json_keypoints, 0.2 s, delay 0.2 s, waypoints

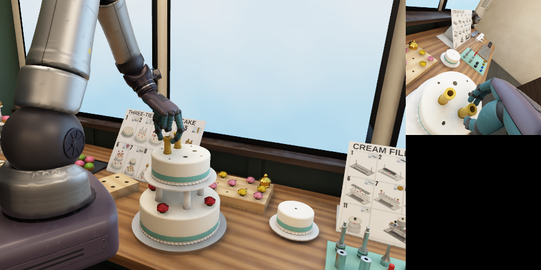R 409 214 1095, 0 0 -100, 50 -87 0, 29, tips 15 24 124, 24 67 125, 6 68 125, -10 42 57, -22 41 51. Base. Camera -14 -501 1343, 59 76 -28, 80 -60 4
{"arm": {"points": [408.9, 213.9, 1215.1, 396.9, 235.2, 1095.2, 421.2, 193.2, 1095.1], "thumb": [14.8, 24.4, 124.3], "index": [23.7, 67.5, 125.5], "middle": [6.3, 68.5, 125.2], "ring": [-9.8, 42.1, 56.9], "little": [-22.1, 41.4, 51.5]}, "base": [0.0, 0.0, 0.000]}

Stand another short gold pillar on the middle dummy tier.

{"arm": {"points": [409.3, 213.7, 1221.9, 396.4, 236.8, 1102.0, 422.7, 191.5, 1101.9], "thumb": [14.8, 23.5, 124.3], "index": [23.7, 70.1, 125.5], "middle": [6.3, 70.5, 125.2], "ring": [-9.8, 40.5, 61.9], "little": [-21.1, 39.4, 58.1]}, "base": [-0.4, 0.3, 0.000]}
